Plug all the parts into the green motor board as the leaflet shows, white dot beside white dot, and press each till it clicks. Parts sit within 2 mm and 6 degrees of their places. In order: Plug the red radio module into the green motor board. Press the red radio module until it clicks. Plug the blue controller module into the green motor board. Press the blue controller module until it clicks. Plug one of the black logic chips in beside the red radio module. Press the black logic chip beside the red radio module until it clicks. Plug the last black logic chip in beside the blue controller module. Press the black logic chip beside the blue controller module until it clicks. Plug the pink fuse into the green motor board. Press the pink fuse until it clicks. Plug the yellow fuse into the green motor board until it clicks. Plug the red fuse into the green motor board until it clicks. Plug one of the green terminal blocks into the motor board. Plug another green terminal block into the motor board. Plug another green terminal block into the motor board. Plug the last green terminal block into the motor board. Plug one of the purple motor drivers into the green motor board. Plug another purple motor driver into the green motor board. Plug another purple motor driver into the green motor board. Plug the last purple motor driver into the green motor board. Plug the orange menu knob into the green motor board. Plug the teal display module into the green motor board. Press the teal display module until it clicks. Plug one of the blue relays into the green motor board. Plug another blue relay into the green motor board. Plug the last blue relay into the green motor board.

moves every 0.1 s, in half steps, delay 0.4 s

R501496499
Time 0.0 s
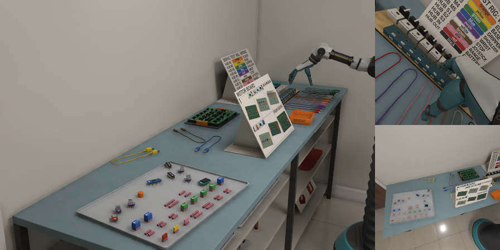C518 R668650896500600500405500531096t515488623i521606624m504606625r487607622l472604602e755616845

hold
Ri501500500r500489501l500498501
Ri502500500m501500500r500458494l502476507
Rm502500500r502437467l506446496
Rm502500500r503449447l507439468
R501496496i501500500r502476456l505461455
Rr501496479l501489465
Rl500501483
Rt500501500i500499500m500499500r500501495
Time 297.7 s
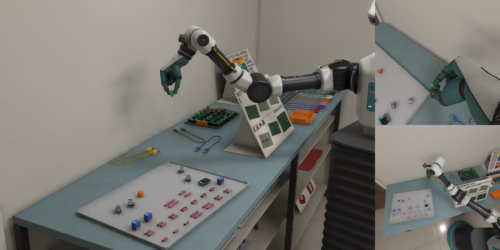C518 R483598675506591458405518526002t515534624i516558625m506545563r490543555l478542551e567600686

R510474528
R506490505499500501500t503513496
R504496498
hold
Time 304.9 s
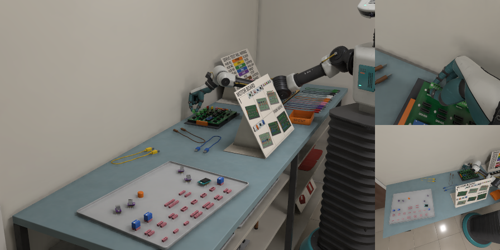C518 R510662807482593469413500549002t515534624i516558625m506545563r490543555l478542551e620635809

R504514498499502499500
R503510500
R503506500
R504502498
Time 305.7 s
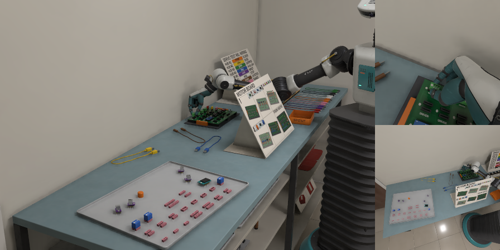C518 R509667807483593468414502551002t515534624i516558625m506545563r490543555l478542551e620636807

hold
hold
R503498500
R503500500
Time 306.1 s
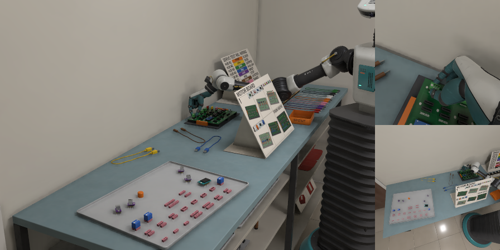C518 R510668807483593469414502551002t515534624i516558625m506545563r490543555l478542551e620637807

R504502498
R504502498
R503504500
R503506500
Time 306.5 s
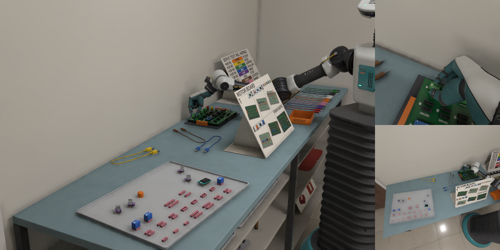C518 R509669807483593468414502551002t515534624i516558625m506545563r490543555l478542551e620637807

hold
Rt501514495i501488496
hold
hold
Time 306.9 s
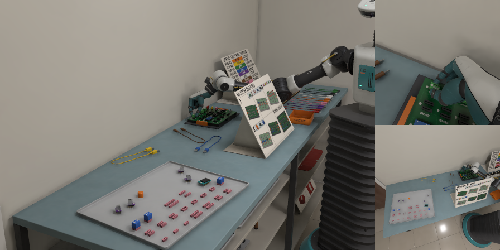C518 R510669807483593468414501550002t516534624i516558625m506545563r490543555l478542551e620637807

R503500500t501507498i501494498
R503498500t500500501i501500500
Rt500498500i500502500
R504498498t500497500i499503500
R504492498i499503500
R504482498
R503470500i500502500m500499504r500498504l501498502
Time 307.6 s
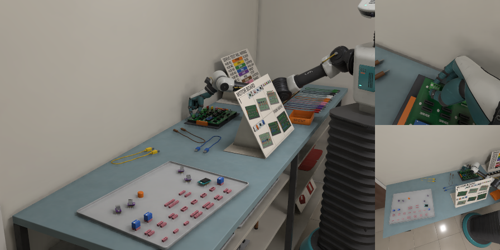C518 R509669807483593468414502550005t516532625i516559625m506545563r490543555l478542551e620637807

R504460498l501497503
R506448500i500502500m500499508r500498507l500498505
R506436500m500500505r500500504
R507414504503498500500r500500503l500500502
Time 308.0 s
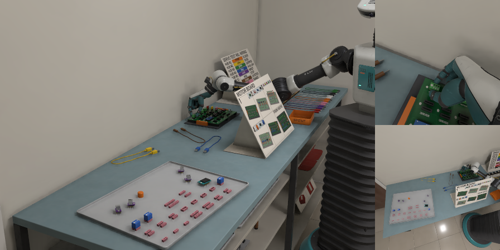C518 R509668807483593469414502551008t516530624i516562625m506545563r490543556l478541551e620636807

R512396505503496500500m500500502r500500502l501500502
R519382509503494500500t499499500m500500502r500500502
R523378513501492499500m500500502r500500502
R529376518504490498500m500500502r500500502l500500502
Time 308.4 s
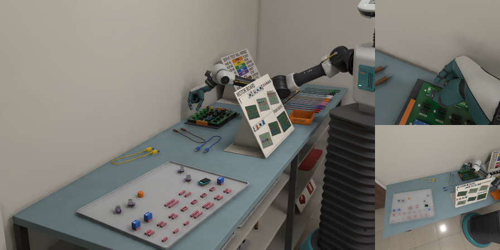C518 R510657807483594469414501550008t516530624i516564625m507544570r490541562l478539556e619633809

R532378524506486497500m500500502
R537382531506482497500r500499501
R539384538504478496500
R540388545501474496500
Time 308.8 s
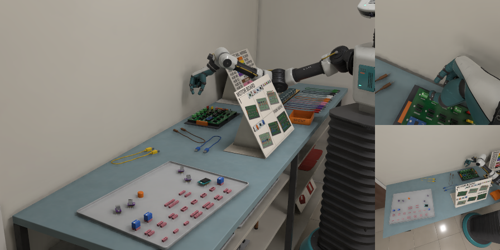C518 R513635810485594470411501546009t515530624i516564625m507543572r490541565l479539558e616624814

R538392548497470494500
R530408535493466493500
R523426513488466492500
R516444488488468492500
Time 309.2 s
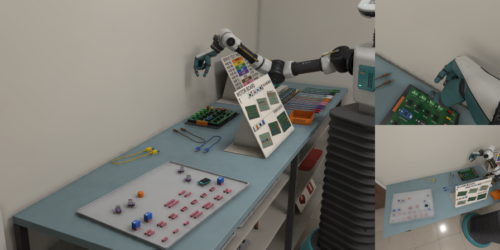C518 R520613817491595471406502534009t515530624i516564625m507543574r490540566l479539559e614613817

R513454474491474492500
R510470477494482495500
hold
R507496498
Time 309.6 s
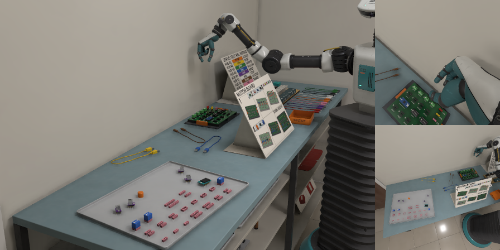C518 R525599821503593464401508513009t515530624i516564625m507543574r490540566l479539559e607599810

hold
hold
B501500500
B503502501
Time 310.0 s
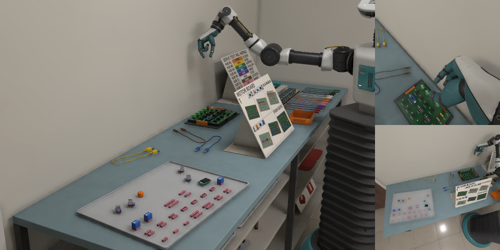C518 R526595818508592462401511504009t515530624i516564625m507543574r490540566l479539559e605592805

B507504502
B512506502
B517508503
B521510504
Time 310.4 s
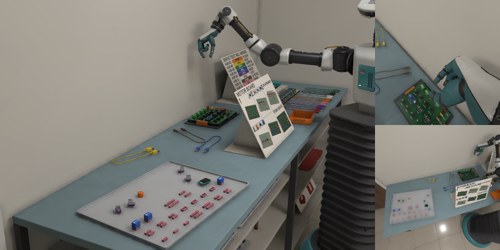C518 R525596817508592462401511505009t515530624i516564625m507543574r490540566l479539559e605593805

B524512506
B528514506
B532516507
B535518507
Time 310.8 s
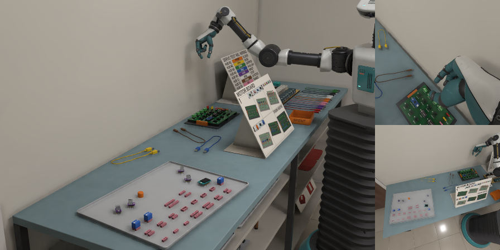C518 R520595808508592462401511504009t515530624i516564625m507543574r490540566l479539559e600593798

B538520508
B541521509
B544522510
B546524510
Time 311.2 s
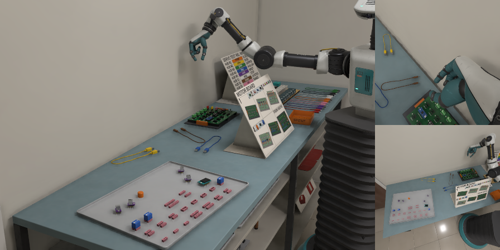C518 R512595794509592462401511502009t515530624i516564625m507543574r490540566l479539559e591593783

B549525511
B551526511
B553527511
B553527511
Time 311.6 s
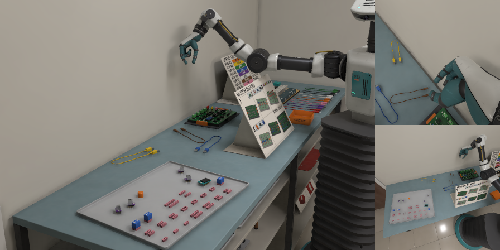C518 R500596771510592463401511499009t515530624i516564625m507543574r490540566l479539559e580593763

B554528512
B555528512
B554528512
B554527512
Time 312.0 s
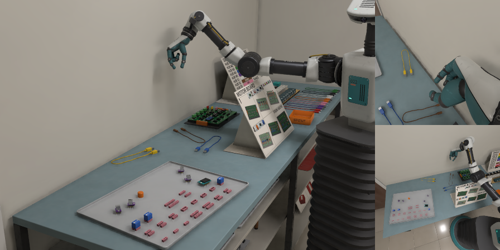C518 R484596740512592463401511495009t515530624i516564625m507543574r490540566l479539559e566593738

B553527512
B553527511
B551526511
B551526511
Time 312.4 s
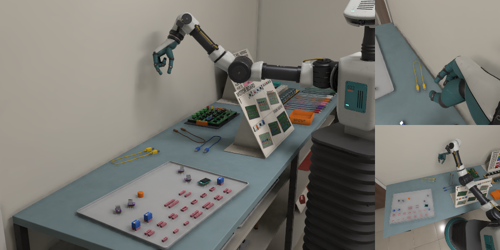C518 R471595710513592464401511492009t515530624i516564625m507543574r490540566l479539559e553593711

B548524510
B545523509
B543522509
B540521509
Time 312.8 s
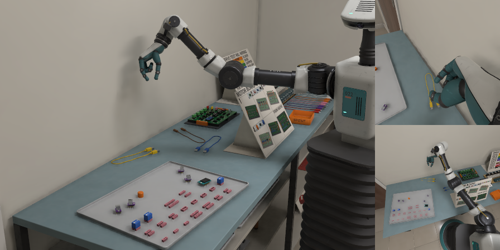C518 R460596685514592464401511489009t515530624i516564625m507543574r490540566l479539559e541593685

B538519508
B534517507
B530515507
B526514506
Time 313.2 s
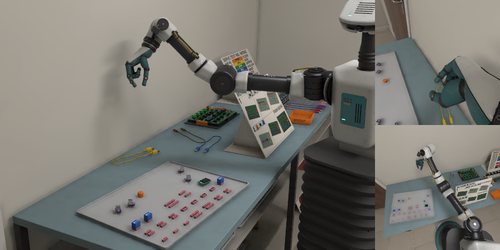C518 R450596659515592464402511486009t515530624i516564625m507543574r490540566l479539559e532593664

B523512505
B519509504
B515507503
B510505502
